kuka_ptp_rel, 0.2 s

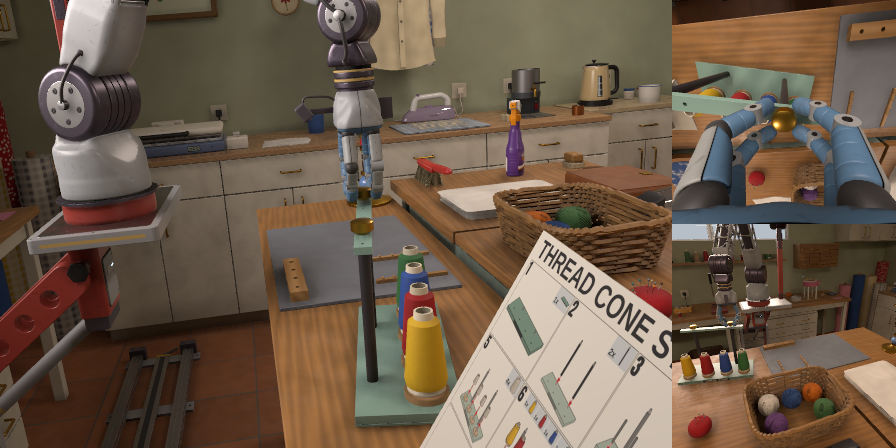R joints 27 25 117 0 38 -114, 643 -220 249, 0 -1 -100, 4 100 -1, 19, tips 18 -18 146, 18 17 147, -18 17 146, -18 -17 146. Torso joints 523. Base. Camera 500 -1141 458, 10 96 -27, 99 -13 -8

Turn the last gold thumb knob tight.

PTP_REL {A1 0.06, A2 -0.03, A3 0.03, A4 0.28, A5 -0.09, A6 -24.97}
GRIP(19.1)
